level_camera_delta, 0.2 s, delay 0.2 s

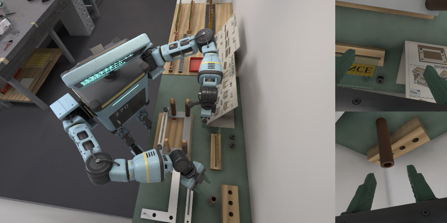R 87 889 127, 52 77 -38, 60 0 80, 50. L 127 872 486, 0 100 0, 22 0 98, 110. Base. Camera 1084, -8 85 52, 100 9 0

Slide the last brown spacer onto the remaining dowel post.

R501507487500502500500 L500501500500500500500 B500500500
